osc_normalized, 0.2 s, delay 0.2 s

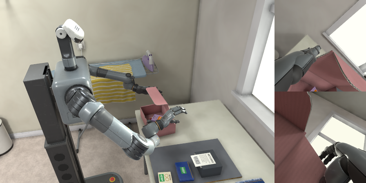R 620 -71 211, 92 11 -37, 36 5 93, 69, tips 17 4 124, 27 89 125, 6 90 125, -16 90 121. L 525 221 186, 17 -97 -18, -95 -21 23, 28, tips 59 -103 74, 33 -143 97, 6 -153 101, -22 -145 97. Base. Camera 159 -996 1034, 18 83 -53, 97 -24 -5

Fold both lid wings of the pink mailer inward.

[-0.061, 0.045, -0.024, -0.005, 0.034, 0.010, -0.43, 0.000, 0.000, 0.000, 0.000, 0.000, 0.000, 0.000, 0.000, 0.000, 0.000, 0.000, 0.000, 0.015, -0.012, -0.001, 0.000, 0.000, 0.000, 0.42, 0.000, 0.000, 0.000, 0.000, 0.000, 0.000, 0.000, 0.000, 0.000, -0.001, 0.002, 0.007, 0.000, 0.000, 0.000]
